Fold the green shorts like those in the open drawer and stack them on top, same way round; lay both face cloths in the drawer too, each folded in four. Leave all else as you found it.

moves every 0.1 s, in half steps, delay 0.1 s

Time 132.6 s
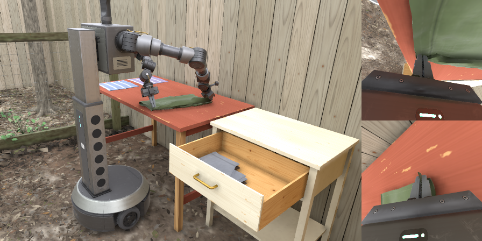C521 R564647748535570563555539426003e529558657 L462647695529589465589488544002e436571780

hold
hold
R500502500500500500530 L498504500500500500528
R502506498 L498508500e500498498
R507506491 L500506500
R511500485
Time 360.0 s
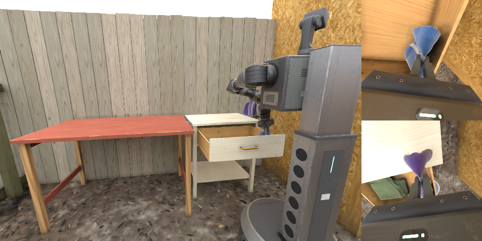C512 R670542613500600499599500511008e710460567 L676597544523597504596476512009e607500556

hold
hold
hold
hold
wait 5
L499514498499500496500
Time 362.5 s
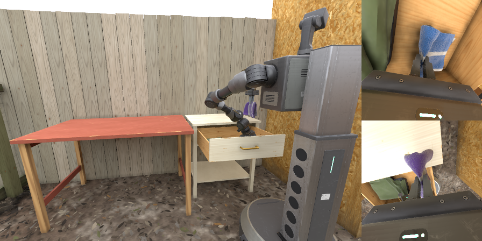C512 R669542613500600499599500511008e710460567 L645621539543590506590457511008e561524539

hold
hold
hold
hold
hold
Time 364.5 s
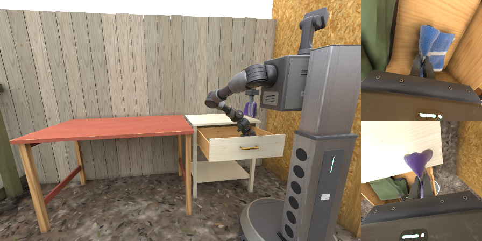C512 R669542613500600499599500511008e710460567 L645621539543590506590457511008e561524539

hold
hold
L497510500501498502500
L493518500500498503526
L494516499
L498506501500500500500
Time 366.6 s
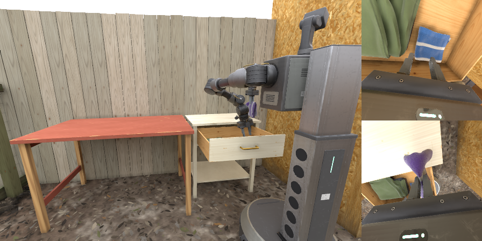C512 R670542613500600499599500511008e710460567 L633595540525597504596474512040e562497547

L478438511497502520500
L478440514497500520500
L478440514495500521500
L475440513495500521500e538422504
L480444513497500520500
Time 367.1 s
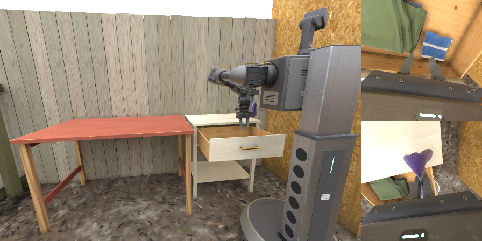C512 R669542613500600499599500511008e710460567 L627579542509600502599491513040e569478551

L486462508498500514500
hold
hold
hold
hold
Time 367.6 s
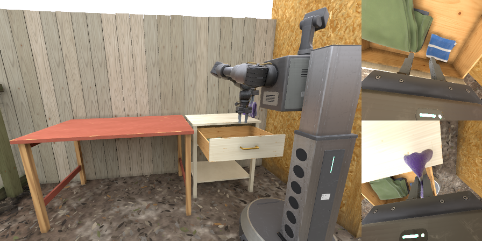C512 R670542613500600499599500511008e710460567 L624572544499600500599501513040e574469551

hold
hold
hold
hold
hold
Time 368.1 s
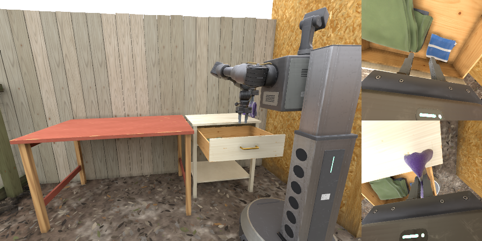C512 R670542613500600499599500511008e710460567 L624572544499600500599501513040e574469551

hold
hold
hold
hold
hold
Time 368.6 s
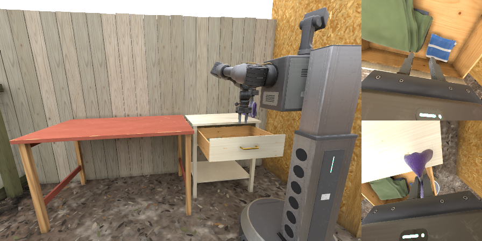C512 R669542613500600499599500511008e710460567 L624572544499600500599501513040e574469551

hold
hold
hold
hold
hold
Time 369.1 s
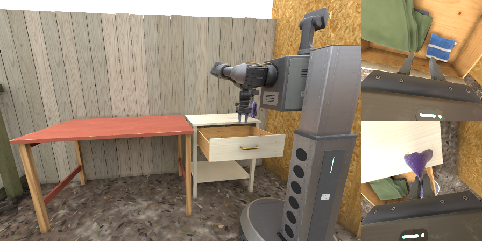C512 R669542613500600499599500511008e710460567 L624572544499600500599501513040e574469551

hold
hold
hold
hold
hold
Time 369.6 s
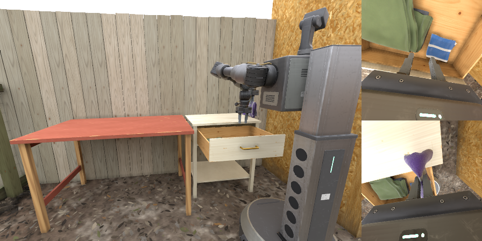C512 R669542613500600499599500511008e710460567 L624572544499600500599501513040e574469551

hold
hold
hold
hold
hold
R496500491500484500500 L480492507
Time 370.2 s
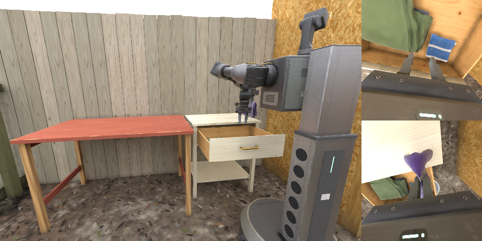C512 R669542613500600499599500511008e710460567 L624572544499600500599501513040e574469551

R491502482500468500500 L459484515
R487502475500460500500 L444478519
R485500474500458500500 L443478517
R487500475500458500500 L444480519
R489502476501458502500 L445480520
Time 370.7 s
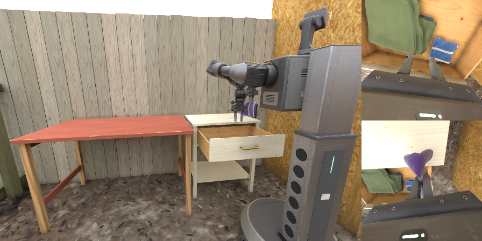C512 R667542609500600499594500533008e711458567 L615568547500600500599500513040e564466546

R489504476501460502500 L447480519500500500500
R488502477500460500500 L445478520
R488500477500460500500 L445478520e455480466
R487502475500458500500 L444478519e457482465
R488502474500458500500 L447480519e461486467
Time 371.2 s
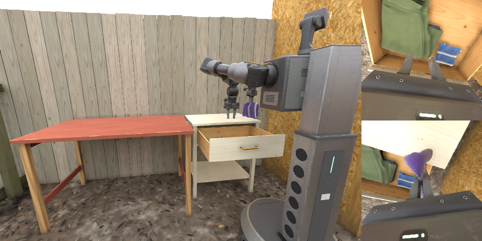C512 R664543603500600500578500563008e712455566 L601563552500600500599500513040e551462538

R489504476500460500500 L450482517500500500500e463490467
R488506477501460502500 L467486512
R486512478503462500500
R487516480503462500500
R490518480502462499500
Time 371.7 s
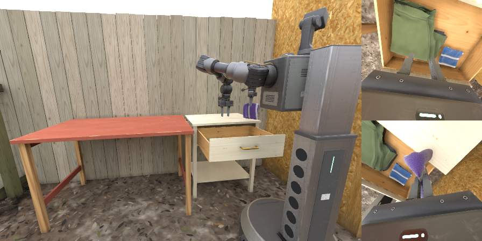C512 R661544598500600501552500585008e712453565 L591559556500600500599500513040e544460532

R490518480502462499500
R487516480502462499500
R489514481503462500500
R489516478503462500500
R490516480503462500500
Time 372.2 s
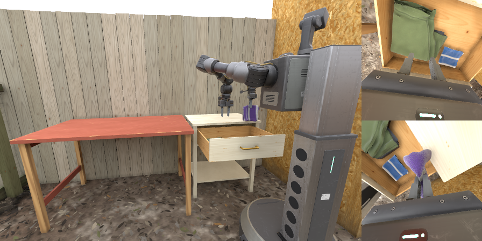C512 R658548593500600502523498597008e709453565 L591559556500600500599500513040e544460532

R487516480503462500500
R487516480503462500500
R487522480504464499500
R493552483507476500500
R496584491510490500500e481546511
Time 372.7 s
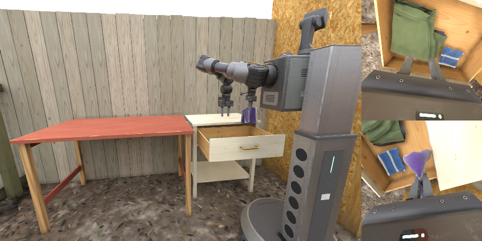C512 R655553588499600505492495600008e708453564 L592559556500600500599500513040e544460532

R496606495511498502500e479566515
R496606498514500502500e487584520
R496596498515500504500e493584518
R500588503518500504500e499586516
R499580506520498503500e504586512
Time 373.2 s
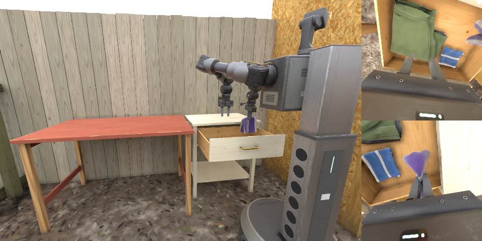C512 R654576586498599514488486598008e704469568 L591559556500600500599500513040e544460532

R500578507520498503500e508596511
R498564511520500503500e504574505
R499548518522500503500e497550500
R495538521522500503500e496542498
R495536521522500503500e500552497
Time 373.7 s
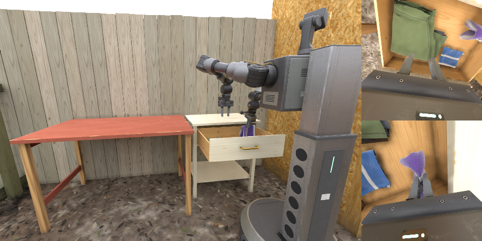C512 R654593589495595529488470595008e705488570 L592559556500600500599500513040e544460532

R496536525522500503500e499554496
R497534530525500504500e498550494
R497522520e499534496
hold
R501500502503500500500
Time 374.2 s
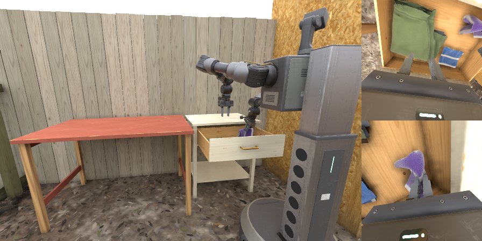C512 R653602594493589545489454588008e704499569 L592559556500600500599500513040e544460532

hold
hold
hold
hold
hold
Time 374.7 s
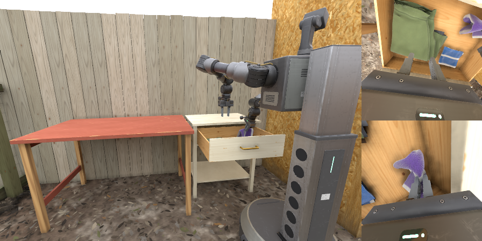C512 R653602595493588546489453588008e705500569 L592559556500600500599500513040e544460532

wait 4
R500498503503500500500
R498492514506500501500
R495488526506500501500
R495490534506500501500
R495496531506500501500e504512499
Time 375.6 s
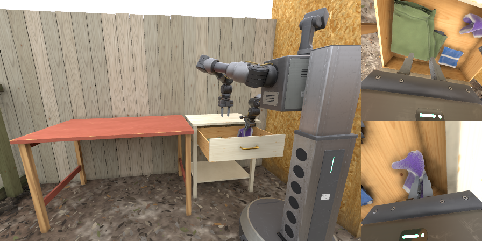C512 R653601597493588548489452587008e705499569 L592559556500600500599500513040e544460532

R499510516506500501500e512528499
R502522496503500500500e510532497
R505526469494500499500
R508524450487500500500
R510522436483500497500
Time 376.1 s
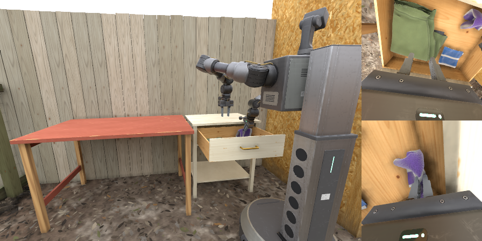C512 R652604599493587548489451587008e706504568 L592559556500600500599500513040e544459532

R510524430485500496500
R510526430492500499500
R510530430500500500500
R511538434507500500500
R507540442511500502500
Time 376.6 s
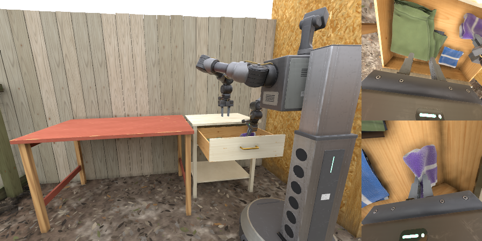C512 R655610582494591541489459590008e707509568 L592559556500600500599500513040e544460532

R505528464
hold
hold
R500500500
hold
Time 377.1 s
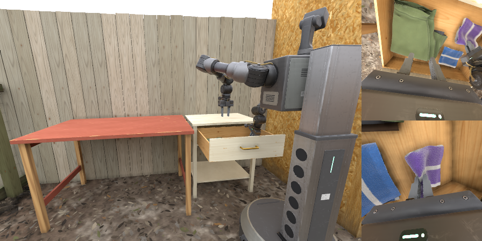C512 R656616574493589545489455588008e705514565 L592559556500600500599500513040e544460532

hold
R500516487506500501500e501526492
R502532476508500501500e505550484
R504544472508500501500e502558479
R504540482507500500500e499544481
R502528489e496524488
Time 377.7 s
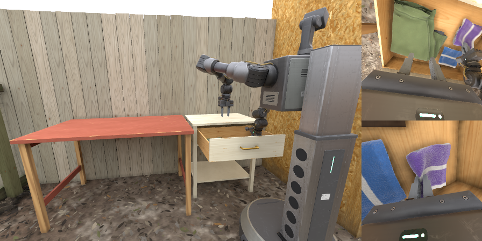C512 R657622571493587549490451586008e705522563 L592559556500600500599500513040e544460532

R501512494503500500500
hold
hold
hold
hold
R501478494500500500500
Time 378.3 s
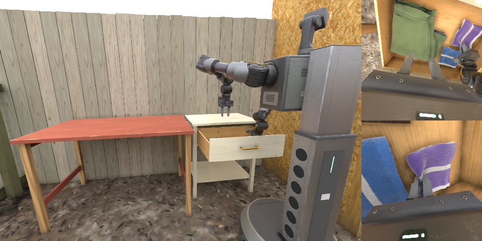C512 R657624569493586550490450586008e705525561 L592559556500600500599500513040e544460532

R502460489
R503458480
R505474474
R503490470
R503500473
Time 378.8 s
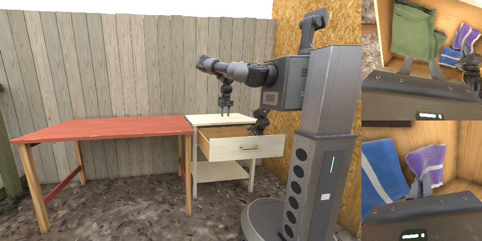C512 R657618566492587549490450586008e705523562 L592559556500600500599500513040e544460532

R503504483
hold
R502502499500500500500
hold
hold
hold
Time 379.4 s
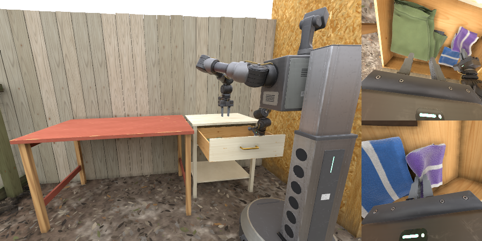C512 R658618562493587549490450586008e704524561 L592559556500600500599500513040e544460532

R498478511
R497458522
R495446536500500500500
R494450542497500500500
R494454549496500498500
R492462550
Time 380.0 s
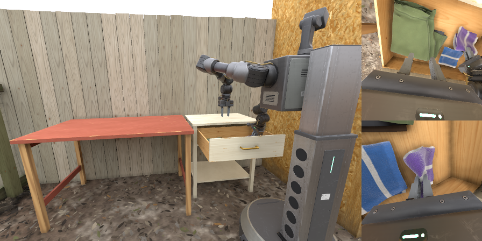C512 R657609568493587548490451587008e705517565 L592559556500600500599500513040e544460532

R495476534498500501500
R498490514
hold
hold
hold
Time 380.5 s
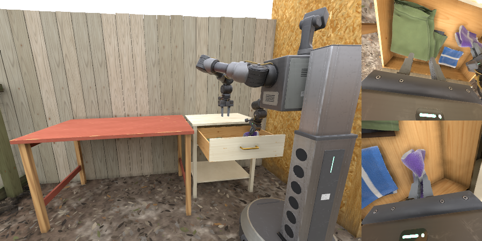C512 R656604575493588547490453588008e708511567 L592559556500600500599500513040e544460532

hold
hold
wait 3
R503514480507500500500
R505530464516500501500
R505544456516498501500
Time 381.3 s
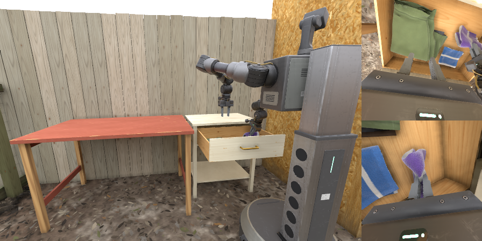C512 R656606573493587549490451587008e707512567 L592559556500600500599500513040e544460532

R505550469
R504554485506500501500
R502556496
R500556503
R499550506e507530490
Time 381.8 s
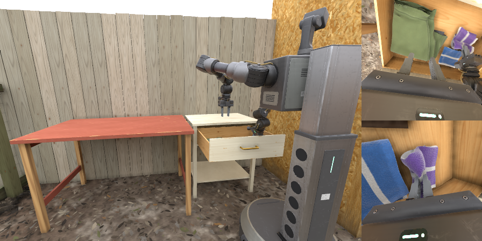C512 R657618568492584554490445583008e704523562 L592559556500600500599500513040e544460532

R500532503500500500500e510522493
R500512503
hold
R501502502
hold
hold
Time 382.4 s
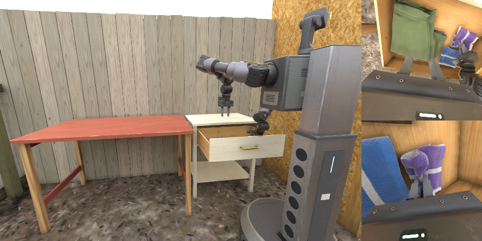C512 R657624568492584554490446583008e705527560 L592559556500600500599500513040e544460532

hold
R501466502
R501428504
R497402520
R495400534506500501500e489422528
R492402550511500502500e483410527
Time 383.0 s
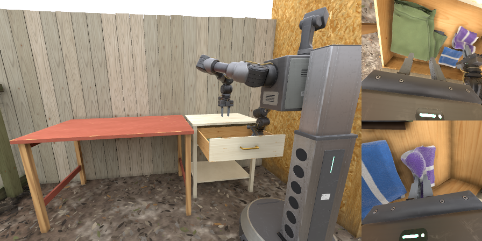C512 R657613569492584554490446583008e706522563 L592559556500600500599500513040e544460532

R491412562514500502500e493426520
R487436580517502503500e508456514
R488466591518500501500
R489490596520500503500
R488504588518500504500
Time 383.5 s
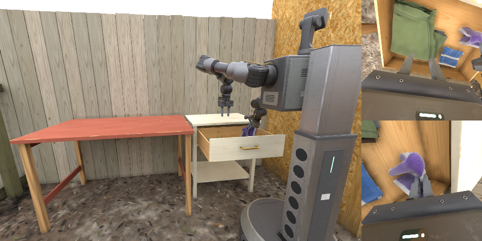C512 R654595586491578562491437577008e706507568 L592559556500600500599500513040e544460532

R490512574514500502500
R491514559510498500500
R495512534506498501500
hold
hold
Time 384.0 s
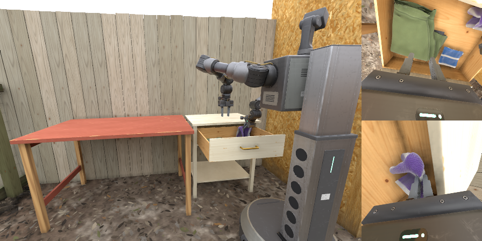C512 R652597602490571569491430571008e707506568 L592559556500600500599500513040e544460532

hold
R500498500
hold
hold
hold
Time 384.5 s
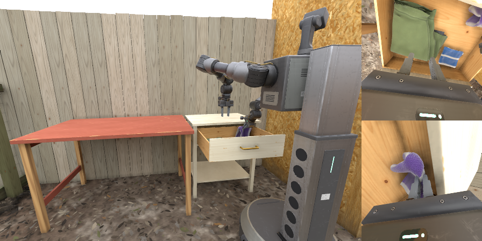C512 R652597603490571569491430571008e707506568 L592559556500600500599500513040e544460532

hold
hold
hold
hold
hold
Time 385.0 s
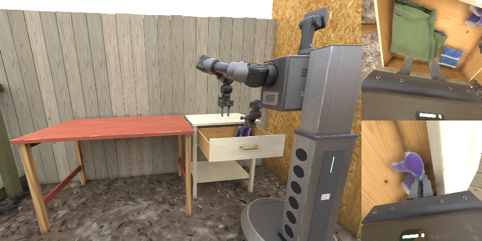C512 R652597603490571569491430571008e707506568 L592559556500600500599500513040e544460532

hold
hold
hold
R500500500503500500500
hold
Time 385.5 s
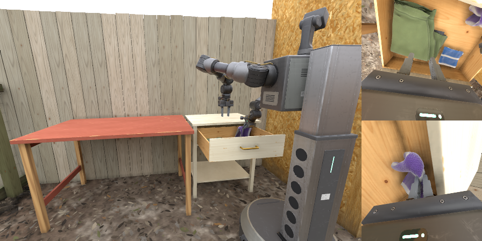C512 R652597603490571569491430571008e707506568 L592559556500600500599500513040e544460532

hold
hold
hold
hold
hold
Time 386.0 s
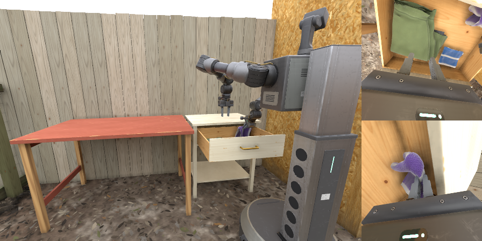C512 R652597603490571570492429570008e707507568 L592559556500600500599500513040e544460532

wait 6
R500510490
R502522476
R506524454503500500500
R509516438
R510514426
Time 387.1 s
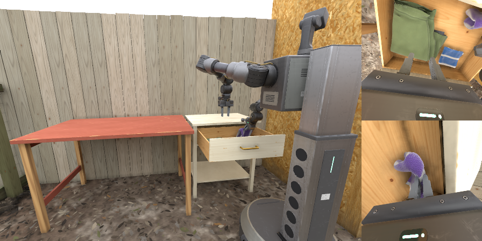C512 R653601597489570570492429570008e706510567 L592559556500600500599500513040e544460532

R511520424
R509530428
R508538434500500500500
R508548440494502499500
R509552448490502497500
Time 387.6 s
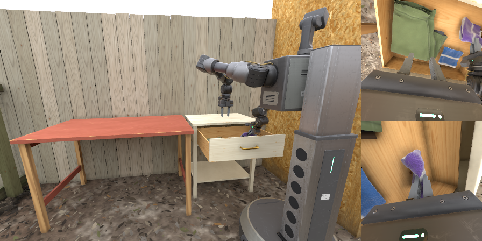C512 R655607579489571570492429570008e704521563 L592559556500600500599500513040e544460532

R506536468493500498500
hold
hold
R500500500498500501500
hold
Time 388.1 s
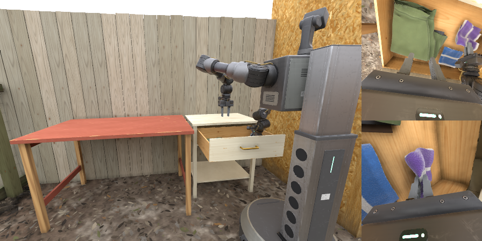C512 R656613574490574567491432573008e704527560 L592559556500600500599500513040e544460532

hold
hold
R504520485490500497500
R507542470480500497500
R507554470476500495500
R505550476478500497500
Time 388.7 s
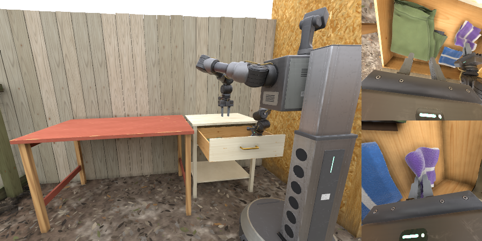C512 R656617571491578562491437577008e705527560 L592559556500600500599500513040e544460532

R500530487
R501512494
hold
hold
hold
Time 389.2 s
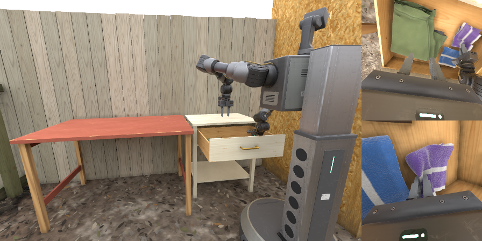C512 R657624568492583555490445583008e706528560 L592559556500600500599500513040e544460532

R500500497497500500510
R501498492497500500518
R502498486
R503494483497500500512
R503486480
R502472479494500499504
